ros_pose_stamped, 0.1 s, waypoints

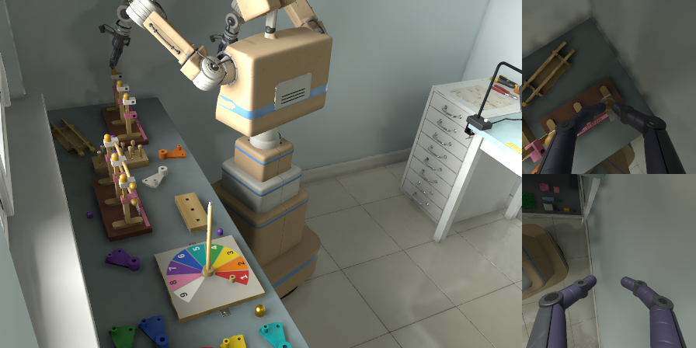R 420 -99 181, 37 -1 -93, 85 -40 34, 35, tips 0 -27 146, 0 25 146. L 531 369 232, 25 19 -95, 66 -75 3, 8, tips 0 12 146, 0 -12 146. Base. Camera -1153 1243 1051, 55 -59 -58, -68 -72 9
right_pose: {position: {x: 0.4204, y: -0.0992, z: 0.1812}, orientation: {x: 0.821, y: 0.538, z: 0.155, w: 0.106}}
right_gripper: {position: 0.0353}
right_thumb: {thumb_x: 0.0000, thumb_y: -0.0267, thumb_z: 0.1455}
right_index: {index_x: 0.0000, index_y: 0.0253, index_z: 0.1463}
left_pose: {position: {x: 0.5307, y: 0.3685, z: 0.2317}, orientation: {x: -0.924, y: -0.349, z: -0.153, w: 0.044}}
left_gripper: {position: 0.0076}
left_thumb: {thumb_x: 0.0000, thumb_y: 0.0120, thumb_z: 0.1455}
left_index: {index_x: 0.0000, index_y: -0.0122, index_z: 0.1463}
base: {forward: 0.0000, left: 0.0000, turn_left: 0.000}

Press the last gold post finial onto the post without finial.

right_pose: {position: {x: 0.4200, y: -0.0997, z: 0.1816}, orientation: {x: 0.822, y: 0.538, z: 0.155, w: 0.102}}
right_gripper: {position: 0.0345}
right_index: {index_x: 0.0000, index_y: 0.0256, index_z: 0.1464}
left_pose: {position: {x: 0.5307, y: 0.3685, z: 0.2219}, orientation: {x: -0.924, y: -0.349, z: -0.153, w: 0.044}}
left_gripper: {position: 0.0000}
left_thumb: {thumb_x: 0.0000, thumb_y: 0.0072, thumb_z: 0.1455}
left_index: {index_x: 0.0000, index_y: -0.0071, index_z: 0.1463}
base: {forward: -0.0007, left: -0.0005, turn_left: 0.000}
